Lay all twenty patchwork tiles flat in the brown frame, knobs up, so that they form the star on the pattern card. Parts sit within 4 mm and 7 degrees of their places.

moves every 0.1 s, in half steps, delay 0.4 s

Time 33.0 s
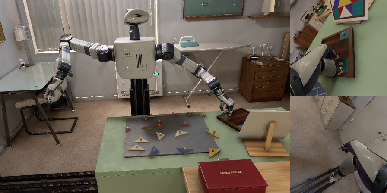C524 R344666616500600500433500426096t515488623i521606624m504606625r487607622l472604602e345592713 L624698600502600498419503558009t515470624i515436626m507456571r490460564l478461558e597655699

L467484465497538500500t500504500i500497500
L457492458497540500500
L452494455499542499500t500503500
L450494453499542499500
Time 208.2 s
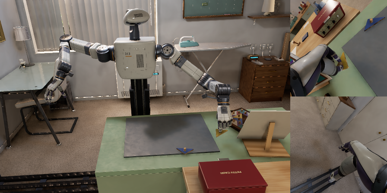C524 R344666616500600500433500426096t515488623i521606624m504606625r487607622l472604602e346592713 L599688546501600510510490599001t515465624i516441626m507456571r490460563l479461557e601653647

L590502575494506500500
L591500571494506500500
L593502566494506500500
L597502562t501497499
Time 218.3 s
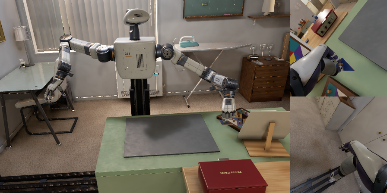C524 R344666616500600500433500426096t515488623i521606624m504606625r487607622l472604602e346592713 L611688565502600501533499595002t515467625i516443626m507456571r490459563l479461557e606651664

L597502568501520499500
L599504567503516497500
L587508561503512500500
L573516552503508500500
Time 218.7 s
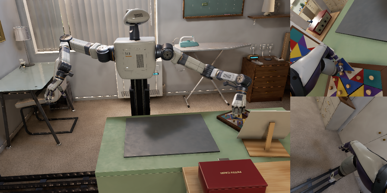C524 R344666616500600500433500426096t515488623i521606624m504606625r487607622l472604602e346592713 L633688580501600501551499586002t515467625i516443626m507456571r490459563l479461557e608646669

L550526535501504499500
L525536518
L507532504
L500520500
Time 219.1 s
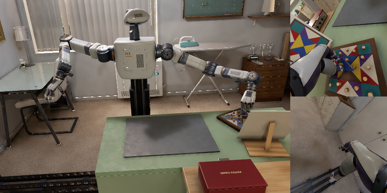C524 R344666616500600500433500426096t515488623i521606624m504606625r487607622l472604602e346592713 L651689593501600501559498581002t515467625i516443626m507456571r490459563l479461557e611641666

L499506499
hold
hold
L500504500
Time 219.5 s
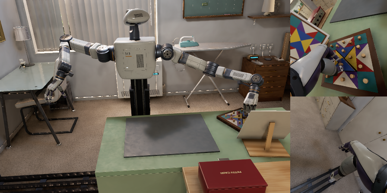C524 R344666616500600500433500426096t515488623i521606624m504606625r487607622l472604602e345592713 L654695595502600502559498580002t515467625i516443626m507456571r490459563l479461557e610641665

L499508499
L499510499
L500510500
L500510500
L500508500
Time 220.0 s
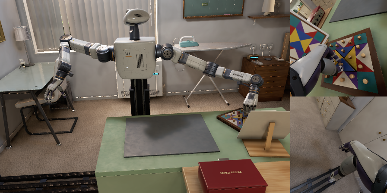C524 R344666616500600500433500426096t515488623i521606624m504606625r487607622l472604602e345592713 L654695595502600502559497580002t515467625i516443626m507456571r490459563l479461557e610642665

L500506500
hold
hold
hold
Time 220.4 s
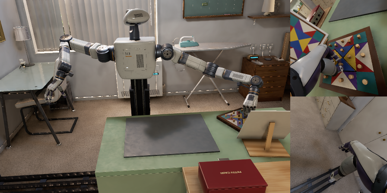C524 R344666616500600500433500426096t515488623i521606624m504606625r487607622l472604602e345592713 L654698595502600502559497580002t515467625i516443626m507456571r490459563l479461557e610642664

Li500502499m500500499r500500499
Lt500499500i500501500r500500499
Lt500501500i500499500m500500501r500500501
Lt500504500i500497500m500500501r500500501
Lt500505500i499496500
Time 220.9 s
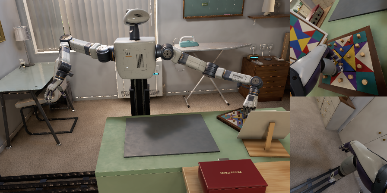C524 R344666616500600500433500426096t515488623i521606624m504606625r487607622l472604602e345592713 L654698595502600502559497580002t515467625i516443626m507456571r490459563l479461557e610643664

hold
Lt500501500i499497500m500500501r500500501l500500501
Lt500498500m500500502r500500502l500500502
hold
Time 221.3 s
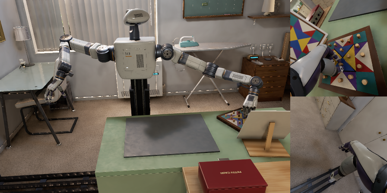C524 R344666616500600500433500426096t515488623i521606624m504606625r487607622l472604602e345592713 L654698595502600502559497580007t515470625i516440626m507456572r490459563l479461557e610643664

Li500499500l500500502
L500498500m499501501r500501501
L500480500
L499458501500498500500
L491434505500486500500
L481420512499474501500t500503500i500496500
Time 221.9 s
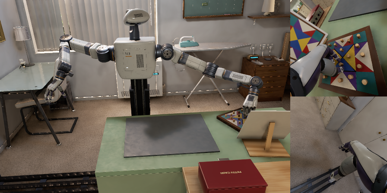C524 R344666616500600500433500426096t515488623i521606624m504606625r487607622l472604602e345592713 L654698595502600502559497580008t515470625i515438626m507456574r490459565l478461559e610643664

L458418526499466501500
L437426541499462501500
L418452553499460501500
L412474558499460501500
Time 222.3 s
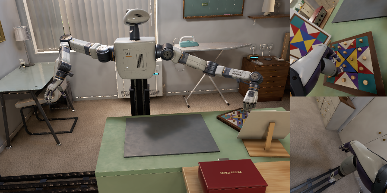C524 R344666616500600500433500426096t515488623i521606624m504606625r487607622l472604602e346592713 L652687596502600502552497585008t515470625i516437626m506457574r490460566l478461559e611641671

L416492554497460503500
L425498546497460503500
L441502534500462503500e452532557
L458500523500468503500e465518541
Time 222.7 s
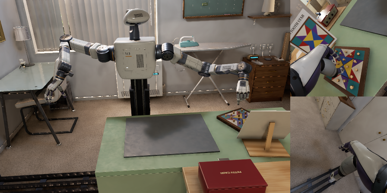C524 R344666616500600500433500426096t515488623i521606624m504606625r487607622l472604602e346592713 L638676605502600501527499596012t515472625i516434626m506457574r490460566l478461559e603651690

L478500512500480503500
L491502505
hold
hold
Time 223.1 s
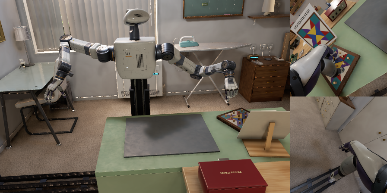C524 R344666616500600500433500426096t515488623i521606624m504606625r487607622l472604602e346592713 L626675612501600500504500600012t515472625i516434626m506457574r490460566l478461559e594658701

hold
hold
hold
hold
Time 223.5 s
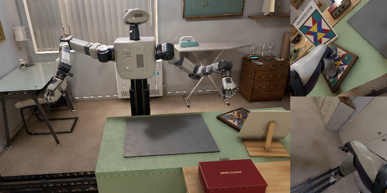C524 R344666616500600500433500426096t515488623i521606624m504606625r487607622l472604602e345592713 L624676613500600500498500600012t515472625i516434626m506457574r490460566l478461559e591659704

hold
hold
hold
hold
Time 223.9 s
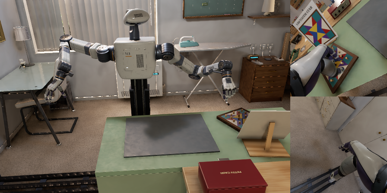C524 R344666616500600500433500426096t515488623i521606624m504606625r487607622l472604602e345592713 L624676613500600500498500600012t515472625i516434626m506457574r490460566l478461559e591659704

hold
hold
hold
hold
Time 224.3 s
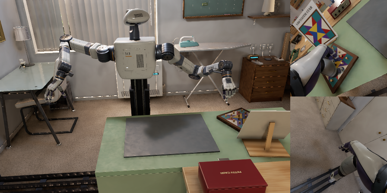C524 R344666616500600500433500426096t515488623i521606624m504606625r487607622l472604602e345592713 L624676613500600500498500600012t515472625i516434626m506457574r490460566l478461559e591659704

done
